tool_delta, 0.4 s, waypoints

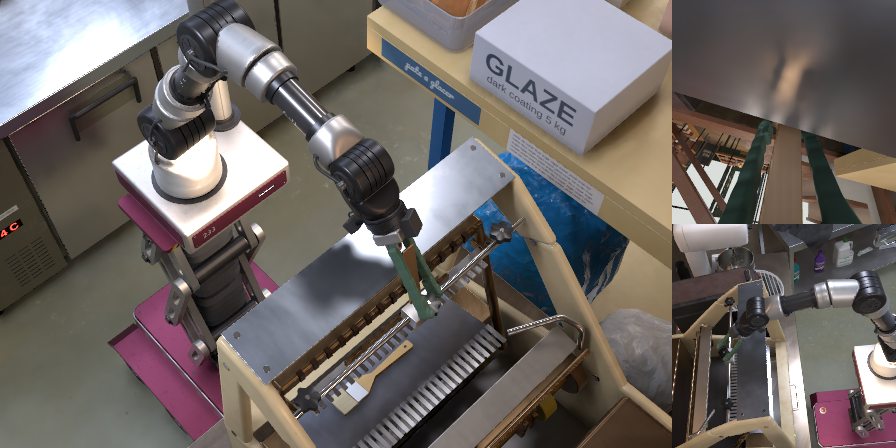R 119 1249 714, 41 82 -40, 34 27 90, 36. Camera 2651, -2 82 57, 100 3 0

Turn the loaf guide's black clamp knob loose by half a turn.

R501501501501500492495
